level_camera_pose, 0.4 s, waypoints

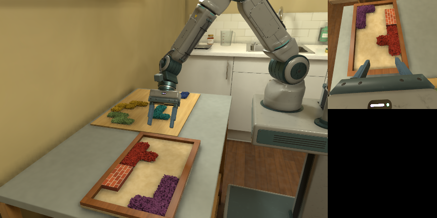R -20 382 769, -18 81 -56, -95 0 31, 73. Base. Camera 469, -1 39 92, 100 2 0
R495595442482581444405500531073 B500500500

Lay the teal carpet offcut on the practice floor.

R493596482482582446405500531073
